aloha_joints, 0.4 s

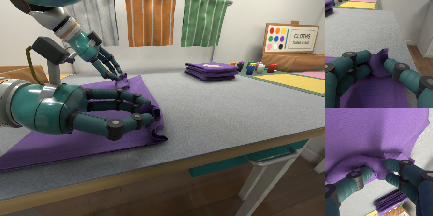R joints 121 3 -89 38 66 -98 67, 635 26 830, 34 -54 -77, 91 0 41, 17, tips 0 -18 145, 12 16 146, -12 17 146. L joints 60 62 -58 127 -72 17 -145, 355 -35 818, 1 -97 -24, -100 0 -1, 18, tips 0 16 145, 12 -19 146, -12 -19 146. Torso joints 370. Base. Head -15 28. Camera 181 -24 920, 85 -23 -47, -26 -97 0
[1.039, 1.077, -1.013, 2.218, -1.248, 0.304, -2.536, 0.15, 0.000, 0.016, 0.145, 0.012, -0.019, 0.146, -0.012, -0.019, 0.146, 2.115, 0.058, -1.562, 0.657, 1.147, -1.715, 1.168, 0.14, 0.000, -0.018, 0.145, 0.012, 0.016, 0.146, -0.012, 0.017, 0.146, 0.370, 0.000, 0.000, 0.000, -0.263, 0.489]

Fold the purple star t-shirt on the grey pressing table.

[1.034, 1.079, -1.006, 2.218, -1.242, 0.308, -2.544, 0.33, 0.000, 0.030, 0.145, 0.012, -0.028, 0.146, -0.012, -0.028, 0.146, 2.109, 0.053, -1.563, 0.650, 1.143, -1.710, 1.168, 0.32, 0.000, -0.030, 0.145, 0.012, 0.028, 0.146, -0.012, 0.028, 0.147, 0.370, 0.000, 0.000, 0.000, -0.263, 0.489]
